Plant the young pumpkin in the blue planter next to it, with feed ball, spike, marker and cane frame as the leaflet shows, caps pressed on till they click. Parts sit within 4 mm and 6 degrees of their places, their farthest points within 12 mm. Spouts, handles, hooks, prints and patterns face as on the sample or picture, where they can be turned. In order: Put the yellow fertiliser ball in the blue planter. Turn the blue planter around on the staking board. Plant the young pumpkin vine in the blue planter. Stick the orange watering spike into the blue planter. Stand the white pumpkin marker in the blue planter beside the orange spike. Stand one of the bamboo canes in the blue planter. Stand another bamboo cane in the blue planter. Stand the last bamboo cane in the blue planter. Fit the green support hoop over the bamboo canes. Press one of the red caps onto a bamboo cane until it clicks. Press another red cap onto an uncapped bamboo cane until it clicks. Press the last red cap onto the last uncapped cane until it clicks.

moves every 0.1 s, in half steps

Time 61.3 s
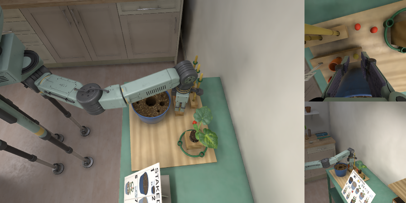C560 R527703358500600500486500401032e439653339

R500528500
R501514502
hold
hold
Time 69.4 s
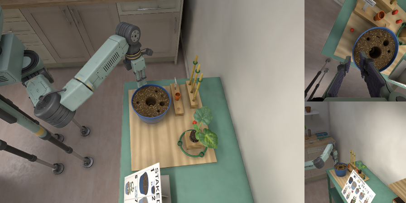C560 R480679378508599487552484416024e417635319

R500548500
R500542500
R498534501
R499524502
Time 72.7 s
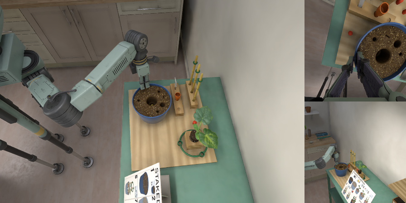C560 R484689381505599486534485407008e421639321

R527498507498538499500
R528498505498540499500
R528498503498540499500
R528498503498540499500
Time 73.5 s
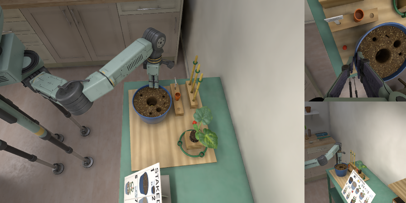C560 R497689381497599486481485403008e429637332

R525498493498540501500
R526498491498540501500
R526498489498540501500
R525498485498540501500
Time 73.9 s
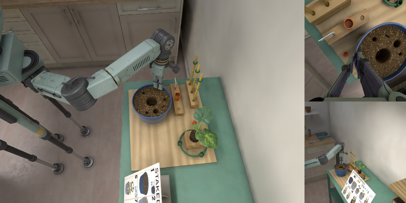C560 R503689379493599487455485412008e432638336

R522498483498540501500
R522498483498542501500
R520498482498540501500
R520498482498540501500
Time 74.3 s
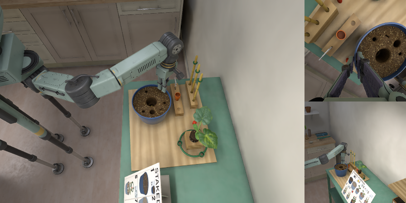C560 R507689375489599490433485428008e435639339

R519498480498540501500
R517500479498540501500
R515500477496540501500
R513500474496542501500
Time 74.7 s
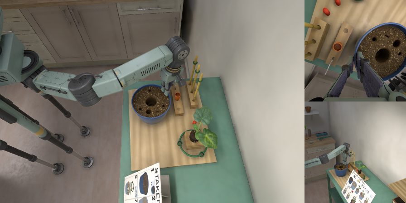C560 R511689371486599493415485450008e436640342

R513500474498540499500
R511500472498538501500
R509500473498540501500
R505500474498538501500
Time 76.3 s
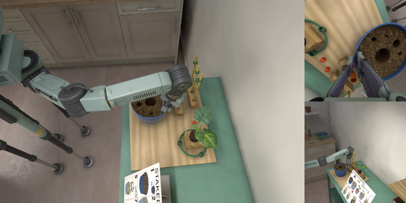C560 R511688347488599509417485553008e430640331

R483502478501540502500
R482502478501540502500
R482502480501536502500e481500474
R484502486499528502500
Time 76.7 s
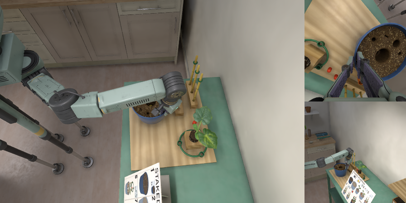C560 R507688342491599512433485573008e424639325

R487502491499522502500
hold
hold
hold
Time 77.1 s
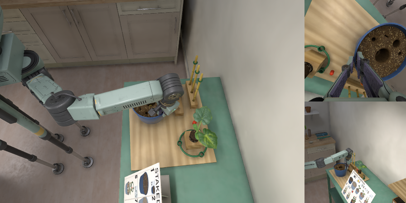C560 R506688341491599512438485577008e422638323

hold
R500502500499502502514
hold
R501500502501502502500
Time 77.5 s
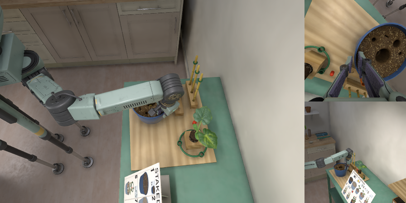C560 R506689341491599512439485578019e422638323

hold
hold
hold
hold
R500500500
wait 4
R500502500
hold
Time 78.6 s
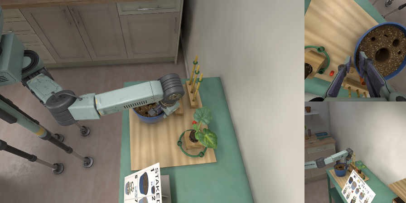C560 R506689342490599512439484578022e422638323

hold
hold
R501480498500500500539
R503462495498496501500
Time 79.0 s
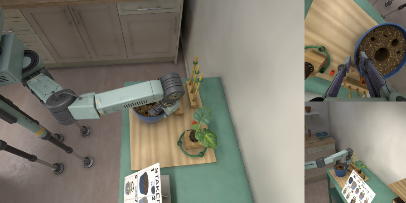C560 R506686341490599512439484577026e423638323

R503464495492488500500
R505480496485478498500
R503492497481472499500
R503494497481470499500
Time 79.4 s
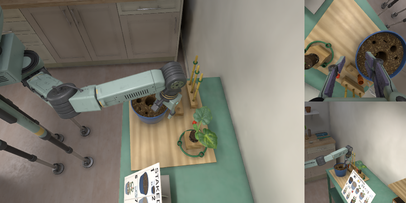C560 R507682340490599499426493567060e424634328

R503494497481472497500
R503494497479472498500
R503494497479470499500
R505494496481468499500
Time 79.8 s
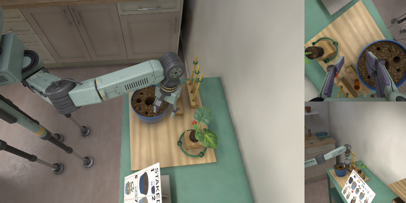C560 R508680340493598483413503549061e424631330

R507496496481470497500
R509496494479470498500
R512496492479470499500e501500502
R514496492481470499500e503510495
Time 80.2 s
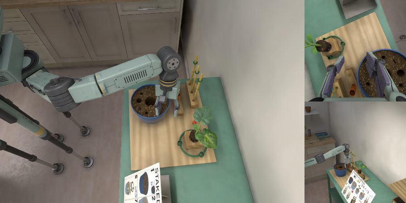C560 R510679338500594467404510527061e424629331

R516498491481470499500e501508496
R516496491481470497500e500506494
R518498491481472497500e500510492
R520498488481470497500e500508492
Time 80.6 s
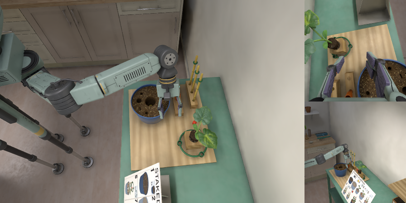C560 R514679336511588455401513503061e424631329

R520498490481470499500e500510492
R520498490481470499500e499514488
R518500491479470498500e494510487
R518500489479470498500e491512484
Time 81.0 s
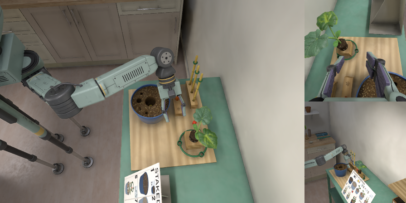C560 R518679334523580445403513478061e423633327

R516500491481470497500e492518479
R514502492481470499500e490514480
R514502492481470499500e488514478
R512502492481472497500e487518477
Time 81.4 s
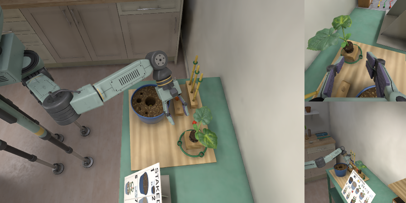C560 R521679332537572441411509455061e421637323

R511502493481472497500e483514476
R511502493481470499500e482518474
R511502493481470499500e482524472
R509504495481470497500e479516475
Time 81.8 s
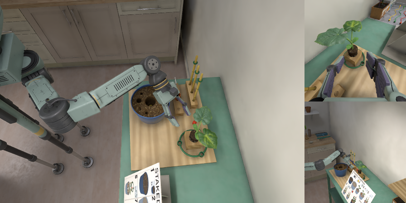C560 R524679331551562441424502435061e418641317

R509504495481470497500
R509502494481470497500
R507502494481472499500
R509504494483474498500
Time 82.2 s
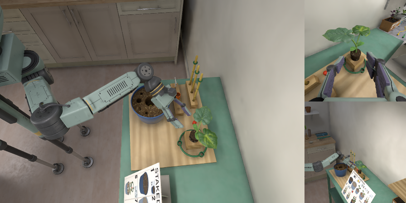C560 R525680330565553445440492421061e412641312

R511506493487480499500
R511508493492486500500
R507504496496492499500
hold
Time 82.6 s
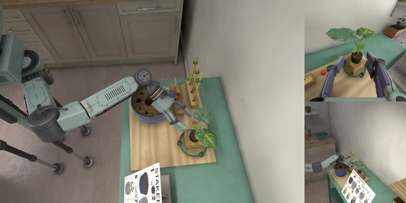C560 R527681328570550449447487416061e409642310

R500500500
hold
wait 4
R509510489500504500500
R521520478500506500500
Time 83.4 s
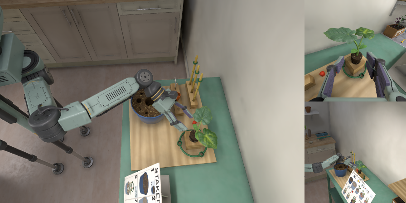C560 R529682327569550447446488417061e410642311

R529528469500506500500
R530528467500506500500
R530524473
R527520478
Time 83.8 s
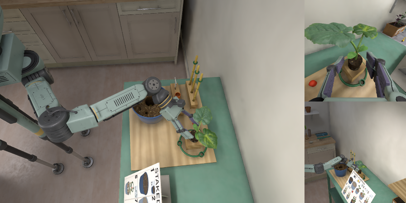C560 R535688320567550445443487419061e414647312

R521516484
R513510488
R507506494
hold
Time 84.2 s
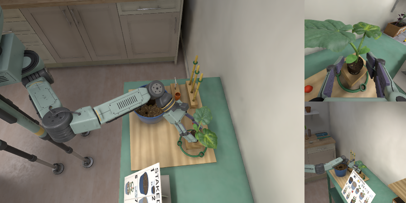C560 R538690318567550445443487419061e416649312

hold
hold
R499500498502500499483
hold
R500500500500500500500
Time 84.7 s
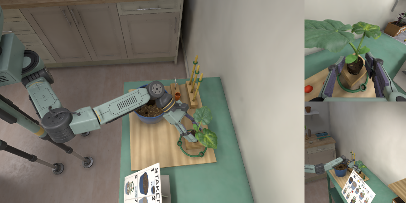C560 R538690318567550446443488419052e416650312

hold
hold
R500500500500500500497
hold
hold
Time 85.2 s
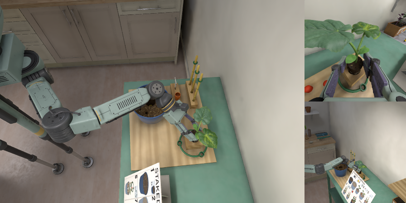C560 R538690318567550445443488419045e416650312

R500478500
R497456503
R481442515499498498500
R463442531500496500500
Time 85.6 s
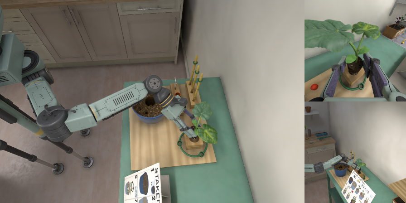C560 R535681321568550446444488418044e414646312

R446450546500494500500
R433458558500492500500e464486481
R428468563500492500500e468496480
R425474566500492500500
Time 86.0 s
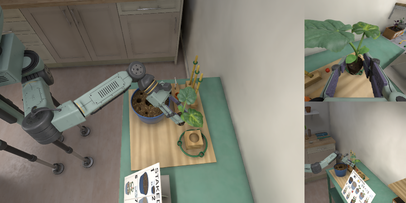C560 R520673333571550450449488415044e406641309

R423478569500492500500e476496488
R422482571500492500500e484512488
R423486569500492500500e487506491
R423490569500494500500
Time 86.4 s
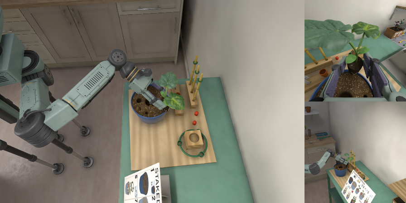C560 R504669348574549455454488412044e401641306

R423500569500494500500
R430510561
R450522543501498502500
R473528524501498502500
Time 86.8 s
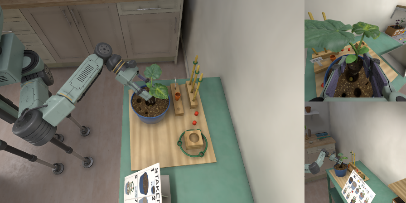C560 R491672359575550457456488411044e401640306

R489522511
hold
hold
hold
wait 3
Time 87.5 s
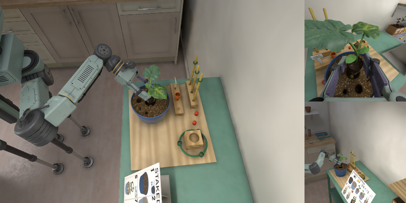C560 R490674360575550457457488411044e402641306

R501518502
R501534502499502498500
R501540502
R500536500500502500500
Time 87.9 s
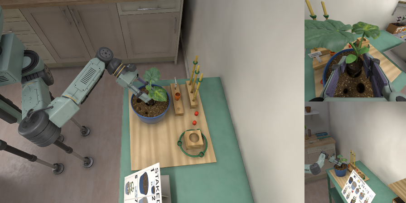C560 R490680360575549456456488411044e404643306

R498530499
R498524501
R500520500
R500516500
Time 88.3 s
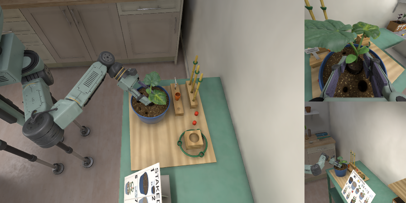C560 R490686360575550456455488411044e405646306

R500510500
hold
hold
R500498500500500500515
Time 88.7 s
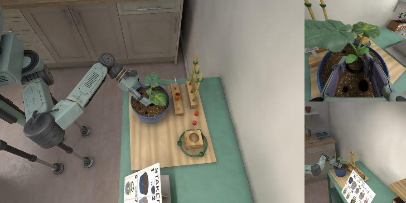C560 R490687360575550456455488411044e405646306

hold
hold
hold
hold
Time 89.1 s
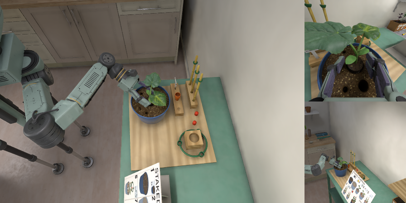C560 R490687360575550456455488411059e405646306

hold
hold
hold
R484490509
R468480519
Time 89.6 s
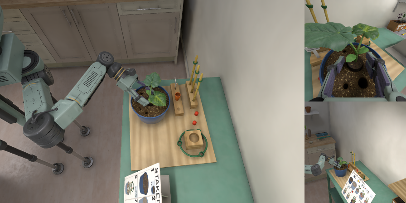C560 R488685362575550456456488411059e405646306

R461474523
R465474530500502500500
R483482550502512501500e554474545
R505490571507524504500e594476580
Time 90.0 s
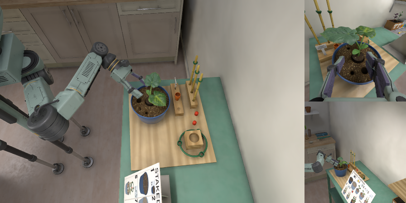C560 R482681370572551453451489414059e410642311

R527496582511530503500e599462604
R539500581511532503500e593470612
R552500571512534505500e580488605
R566500561514534505500e560484600
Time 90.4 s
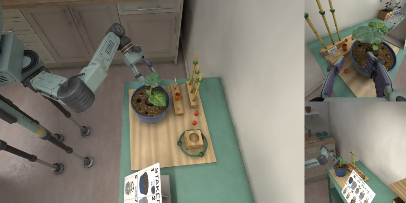C560 R492681387556558441431494428059e430636334

R580498542513532503500e545488587
R591494529513530503500e542508578
R591502513513530503500e539524566
R583512500513530503500e535530559
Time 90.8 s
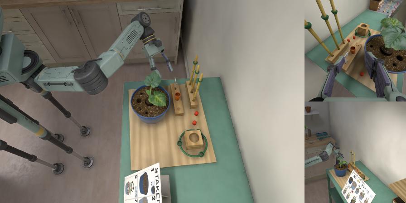C560 R511680392539565435415498447059e440637352

R563522481511530503500
R545530467511528501500e515520523
R530530465508520500500e505504511
R521526471504512501500e501502502
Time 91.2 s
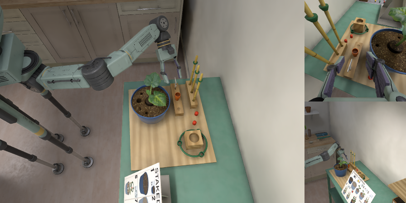C560 R519686387525570433407500464059e444641360

R510514483502504499500
hold
hold
hold
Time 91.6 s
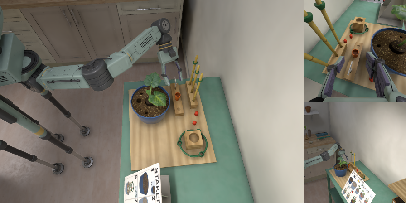C560 R520687385525571434406500465059e444642359

hold
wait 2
R505512488500500500483
R510526476
R512536468
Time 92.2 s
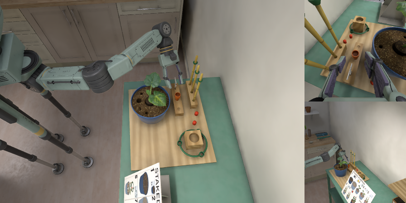C560 R522691382525571434406500465049e444643358

R513538465
R512536468
R511530472
R508522477
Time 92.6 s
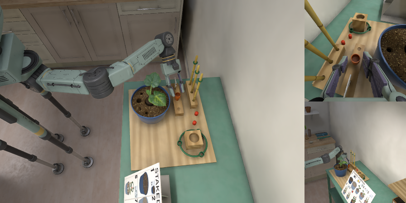C560 R524698375525571434406500465042e444647354

R505516486
R502508493
hold
hold
hold
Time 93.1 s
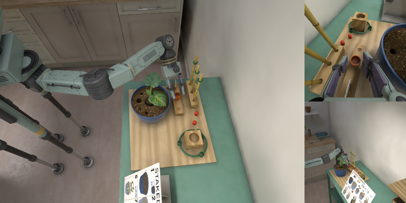C560 R525700374525571434406500465042e444648353

R500500500500500500476
hold
hold
hold
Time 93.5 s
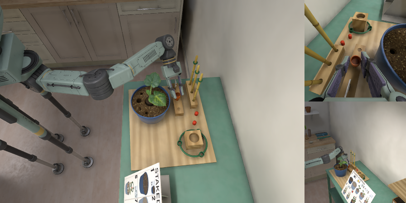C560 R525700374525571434406500465028e444648353

hold
hold
hold
hold
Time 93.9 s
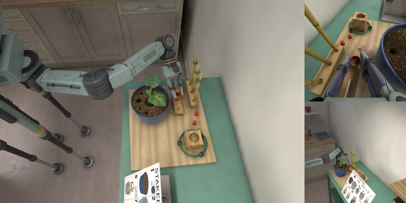C560 R525700374525571434406500465027e444648353

hold
hold
hold
hold
R500478500
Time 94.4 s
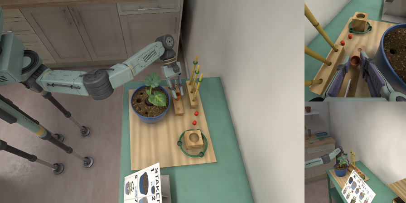C560 R525699374525571434406500465027e444648353

R500456500
R497438503500496500500
R495428504500490500500
R489416507500480500500
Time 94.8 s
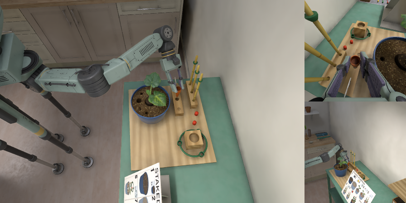C560 R524685374528571435408500460027e442641352

R486402510500470500500
R485396512500464500500
R482400511500466500500e460454467
R477406508500466500500e466478458
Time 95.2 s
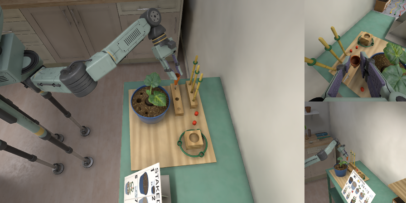C560 R520663377545571445422500437027e433629345

R471414502500464500500e464484452
R463426494500464500500e456484446
R453434488500464500500e458504437
R442446478500466500500e451514426
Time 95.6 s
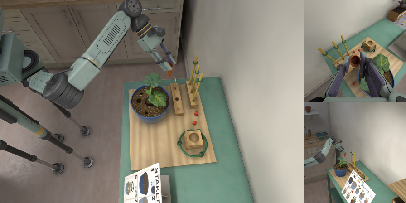C560 R511647376558570459442501418027e424628333

R433462468501466502500
R423472461499464502500
R416482457501464502500
R416496457501464502500
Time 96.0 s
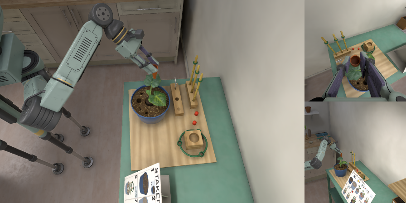C560 R493641367567570476466500406027e408632315

R425510460501466502500e418550427
R435528468501466502500e424560436
R448546477501464502500
R464568483501464502500
